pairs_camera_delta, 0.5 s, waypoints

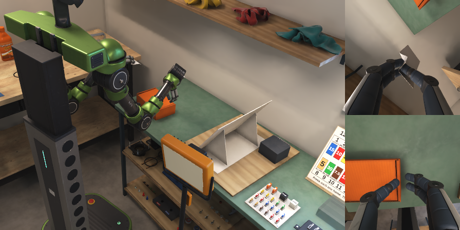R -11 -97 2140, 3 77 63, 63 48 -61, 12, tips 0 -15 146, 12 14 146, -12 14 146. L -254 -336 2217, 76 -9 65, -61 25 75, 0, tips 0 4 144, 12 -5 145, -12 -5 146. Base. Camera 1315, 5 -81 -59

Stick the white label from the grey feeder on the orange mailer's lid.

R: position x=+0 y=-25 z=+17 rotation rx=-1.4 ry=+2.0 rz=+3.9 grip=-1 thumb thumb_x=+0 thumb_y=+0 thumb_z=+0 index index_x=+0 index_y=+0 index_z=+0 middle middle_x=+0 middle_y=+0 middle_z=+0 | L: position x=+97 y=+119 z=-37 rotation rx=-7.2 ry=+6.2 rz=+3.6 thumb thumb_x=+0 thumb_y=-4 thumb_z=-2 index index_x=+0 index_y=+6 index_z=-3 middle middle_x=+0 middle_y=+4 middle_z=-1 | base forward=+0 left=+0 turn_left=+0.0
